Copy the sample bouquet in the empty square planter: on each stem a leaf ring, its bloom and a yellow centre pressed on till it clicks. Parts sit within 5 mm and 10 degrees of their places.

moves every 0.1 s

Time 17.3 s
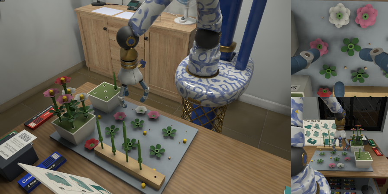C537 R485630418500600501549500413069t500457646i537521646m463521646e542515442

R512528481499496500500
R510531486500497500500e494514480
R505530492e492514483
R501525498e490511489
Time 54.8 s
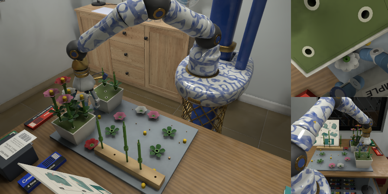C537 R435646435500600500490500401064t500534630i537522647m463522647e507544437

R500508500
R500516500
R500518500e496511496
R500515500
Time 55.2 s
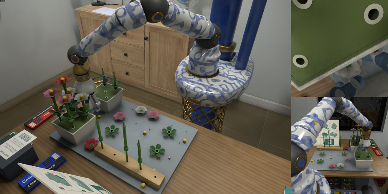C537 R435651435501600500490500401064t500534630i537522647m463522647e505547436

R500509500
hold
hold
Ri496498500m504497500
Ri497499501m503498501
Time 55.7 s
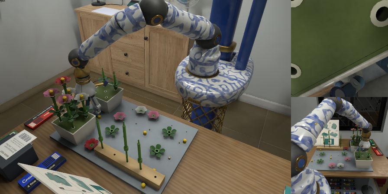C537 R435654435500600500490500401064t500534630i537522647m463522647e504549436

Ri497499501
Ri497498501m503498501
Ri497498500m504498500
Ri496497500m504498500
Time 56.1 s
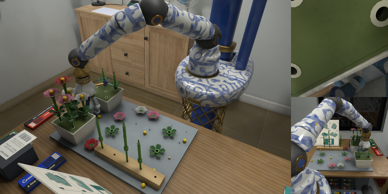C537 R435654435500600500490500401057t500534630i533519648m467519648e504549436

Ri496497500m504498500
Ri496498500m504498500
Ri496498500m504497500
Ri495498500m505497499
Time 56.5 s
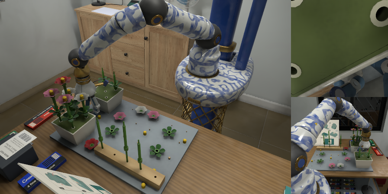C537 R435654435500600500490500401053t500534630i530517648m470517648e504549436

Rm505498499
Rm504500499
R500498501
R500488501
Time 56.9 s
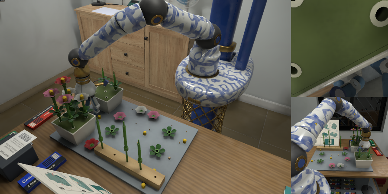C537 R435653435500600500490500401052t500534630i530516648m470516648e505548436

R500476500
R501465500
R502457500
R507456500500501500500
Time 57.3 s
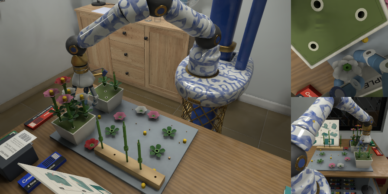C537 R436639435500600500490500401052t500534630i530516648m470516648e509541438

R515460501500502500500e521475501
R526472503500504500500
R536483503501506499500
R543494503501507499500
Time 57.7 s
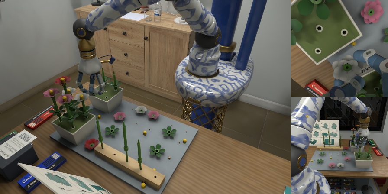C537 R446626436499600500484499401052t500534630i530516648m470516648e520528438

R546503500500508499500
R547507493500509499500
R546509485501509499500
R541509476501508499500e527493490
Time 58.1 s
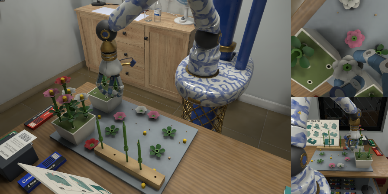C537 R467628433499600500471499404052t500534630i530516648m470516648e534520439

R535508471500508499500e524497487
R529508470500507499500
R524510472500506499500
R520516475500505499500
